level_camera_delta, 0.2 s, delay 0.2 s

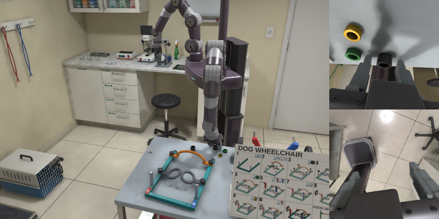R -65 563 1969, 0 100 0, -22 0 97, 94. L 275 875 1284, 26 86 43, -85 -1 53, 47. Base. Camera 898, -1 44 90, 100 2 0

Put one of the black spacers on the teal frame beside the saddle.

R500500500500500500500 L500500501499500500455 B500500500
